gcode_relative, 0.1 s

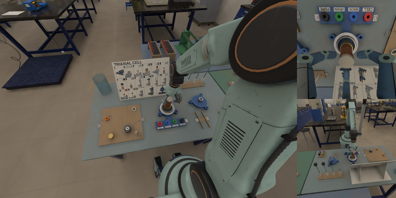R 390 -1 134, 0 1 -100, 50 87 0, 56, tips 0 -36 138, 31 18 138, -31 18 138. Base. Camera 44 198 683, 56 -9 -82, -16 -99 0

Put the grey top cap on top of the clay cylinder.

G91 G1 X-0.8 Y1.2 Z9.3 A0.0 B0.0 C0.0 S56.4
